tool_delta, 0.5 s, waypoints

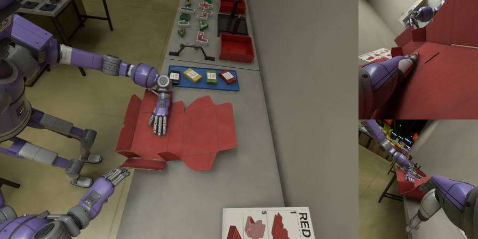R -192 656 150, 22 90 37, 45 -44 78, 96, tips 15 -12 123, 21 105 124, 4 106 126, -12 106 121. L -53 798 485, 2 92 -39, 7 39 92, 30, tips 55 -104 74, 26 -143 97, 4 -154 102, -18 -145 97. Base. Camera 1528, 5 83 55, 100 -6 0

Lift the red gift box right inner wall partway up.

R518597511504510481500t500500500i500501499m500500499r500500500 L502506509494501500485i500510510m501511510r500500500 B500500500
